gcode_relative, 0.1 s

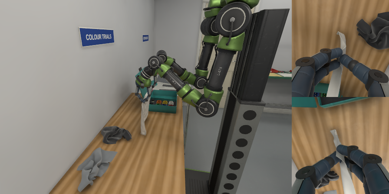R 471 -121 1129, 1 0 -100, -100 10 -1, 0, tips 0 -5 146, 12 2 147, -12 5 148. L 470 132 1128, 0 0 -100, 100 8 0, 0, tips 0 8 145, 12 -5 146, -12 -7 146. Base. Camera 276 944 1494, 20 -90 -38, -98 -21 0

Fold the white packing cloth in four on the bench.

T1 G91 G1 X-13.2 Y0.1 Z-13.1
T2 G91 G1 X-13.0 Y0.0 Z-13.3
